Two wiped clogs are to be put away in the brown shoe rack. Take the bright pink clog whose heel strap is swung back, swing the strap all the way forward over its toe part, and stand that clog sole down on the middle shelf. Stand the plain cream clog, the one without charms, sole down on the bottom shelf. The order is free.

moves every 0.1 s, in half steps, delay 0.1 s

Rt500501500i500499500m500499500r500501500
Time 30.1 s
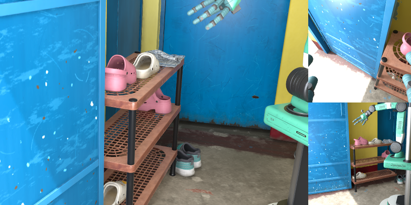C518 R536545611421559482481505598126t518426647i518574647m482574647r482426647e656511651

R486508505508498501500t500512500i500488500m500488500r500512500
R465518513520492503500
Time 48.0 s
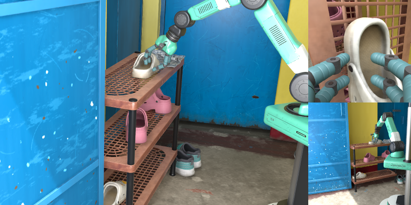C518 R500615714450585520421447530027t519480647i518523647m482523646r482477647e593531673

Rt500506500i500495500m500495500r500505500
Rt500506500i500495500m500495500r500505500
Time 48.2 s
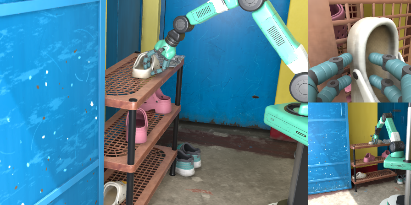C518 R499619715450585520421447530020t519484647i518520647m482520647r482480647e592532674

Rt500506500i500495500m500495500r500505500
Rt500500499i500495500m500500499r500505500
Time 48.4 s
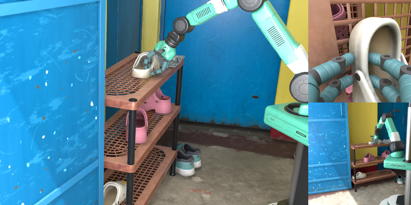C518 R499619715450585520421447530014t519487647i518517647m482518647r482483647e592532674

Rt500499499i500499500r500505500
Rm500501499r500505500
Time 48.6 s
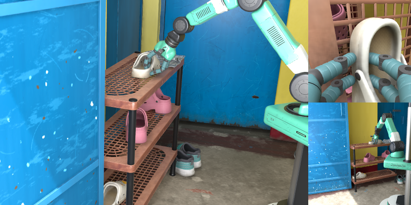C518 R499619715450585520421447530011t519488647i518516647m482518647r482486647e592532674

Rt500505499i500493498m500494499r500505498
Rt500510496i500485494m500486495r500512494
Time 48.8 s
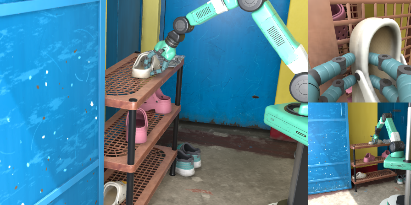C518 R499619715450585520421447530012t519487646i518516647m482519646r482487647e592532674

Rt500514494i500479490m500479492r500519490
Rt500514494i500480491
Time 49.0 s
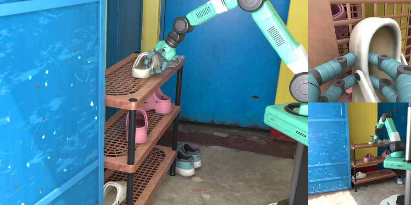C518 R499619715451585520421447530009t519489646i518514647m482517646r482488646e592532674

Ri500480491
Rr500517492
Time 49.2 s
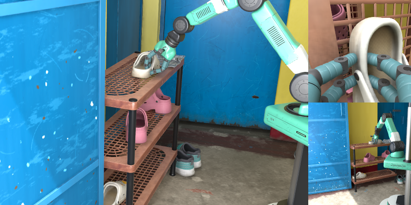C518 R499619714450585519421447530006t519490646i518513646m482516646r482489646e592532674

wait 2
R498500501
R500496500
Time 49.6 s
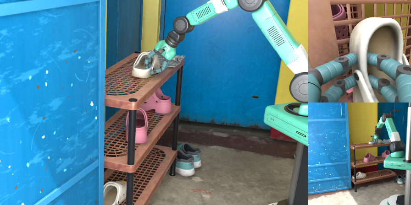C518 R499619714450585519421447530006t519491646i518513646m482516646r482489646e592532674

R509478496
R526458488
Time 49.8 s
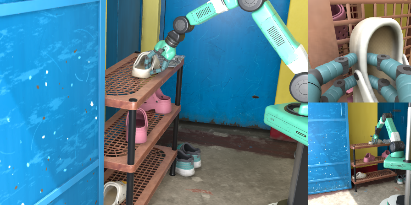C518 R499619714451585519421447530006t519491646i518513646m482515646r482489645e592532674

R560456470500502500500
R594470452
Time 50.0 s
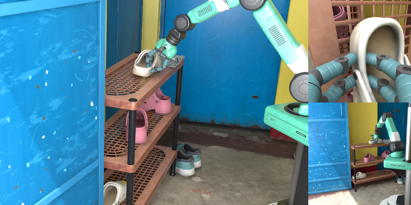C518 R501615714451585519421447530006t519491646i518512646m482515646r482490645e594530672

R616486439500502500500
R624496433502502499500
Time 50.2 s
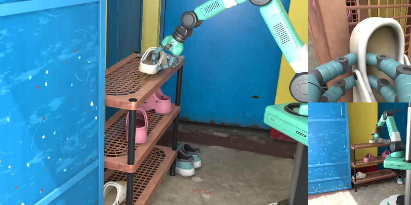C518 R510612709451585519421447531006t519490646i518512646m482515646r482490645e602524669

R621518438502504496500
R612544447
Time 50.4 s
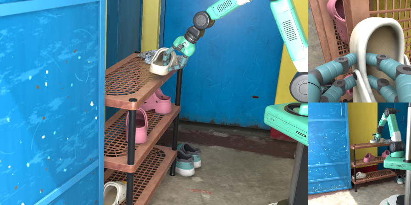C518 R522612703451585520421447531006t519490646i518512646m482515646r482490645e611519664

R586582468500504497500
R558614487
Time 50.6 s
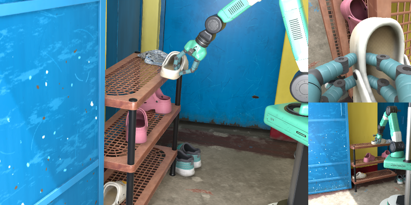C518 R533615697452585521421447532006t519490646i518512646m482515646r482490645e618516660

R526628505500500500500
R511626514502500503500i500482492r500516493
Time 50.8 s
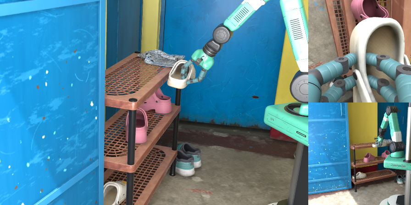C518 R539626695452585522421448533006t519490646i518512646m482515646r482490645e616517661

R506628521502500503500
R505634524497500500500
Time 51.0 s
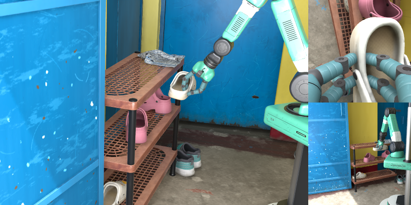C518 R540638696451585522422447533006t519490646i518512646m482515646r482490645e607521666

R504640522494498499500
R503640520496498498500
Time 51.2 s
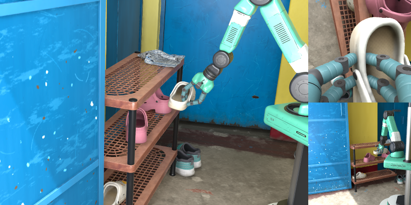C518 R541651699451585521422447533006t519490646i518512646m482515646r482490646e597528672

R503640520
R504640522500500500500
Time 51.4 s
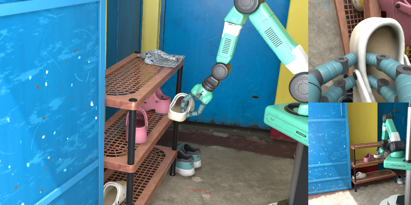C518 R541665700452585519421448533006t519490646i518512646m482515646r482490646e588538680

R504640522
R506640521
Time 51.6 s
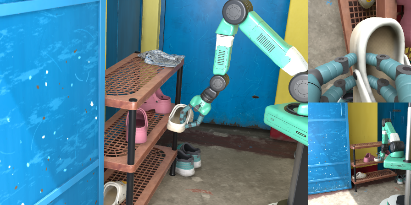C518 R541679703452586519421448533006t519490646i518512646m482515646r482490646e579550686

R504638519500500500500
R504640519
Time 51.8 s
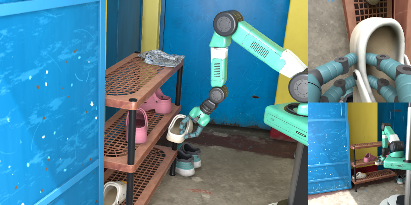C518 R542693705452585519421448533006t519490646i518512646m482515646r482490646e573563692

R503640520t500514493r500515493
R504640522500502500500
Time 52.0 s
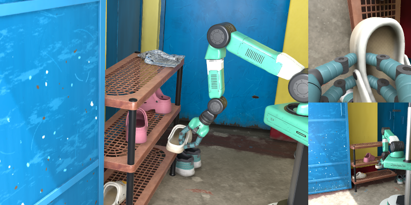C518 R542706707452586519421448534006t519490646i518512646m482515646r482490646e569577697

R504636522
R504630519
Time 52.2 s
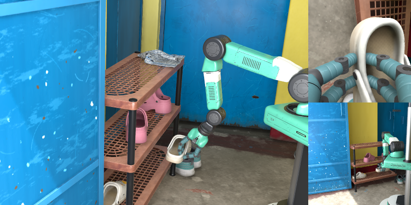C518 R543720709452586519421449534005t519491646i518512646m482515646r482490646e567591701

R504606515
R503580510
